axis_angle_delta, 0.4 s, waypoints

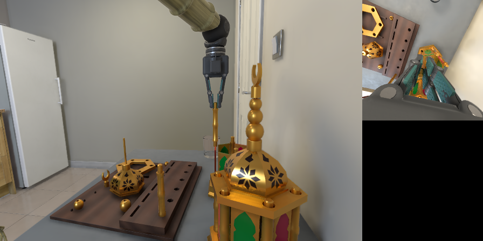R 924 -89 290, 0 0 -100, 90 -43 0, 12. Base. Camera 637 -674 334, 27 95 -16, 96 -28 -3

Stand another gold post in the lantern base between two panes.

position: 0.0 0.0 -5.8; rotation: 0.05 -0.68 -0.73 0.7; gripper: 0.8
base: 0.0 0.0 0.0
